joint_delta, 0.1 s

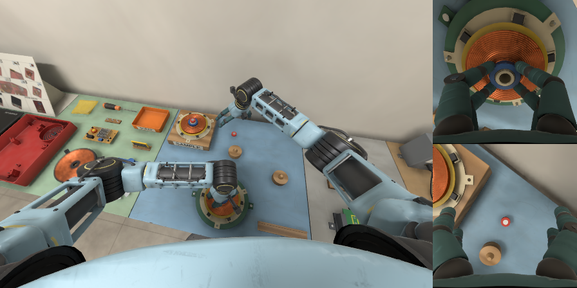R joints 53 19 -56 67 45 -73 107, 626 -119 116, 32 12 -94, 34 -94 0, 112, tips 19 -77 125, 19 77 125, -19 76 125, -19 -76 125. L joints 49 12 -93 104 48 -89 30, 281 -38 49, 0 0 -100, -45 89 0, 27, tips 19 21 130, 19 -22 131, -19 -21 130, -19 21 130. Torso joints 786. Base. Head -4 57. Camera 125 -5 672, 54 -3 -84, -6 -100 0

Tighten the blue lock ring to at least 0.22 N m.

Ri500500500m500501500r500499500 L558496449502544539198485t499485495i500525490m500524490r500476490 B500500500 E501500
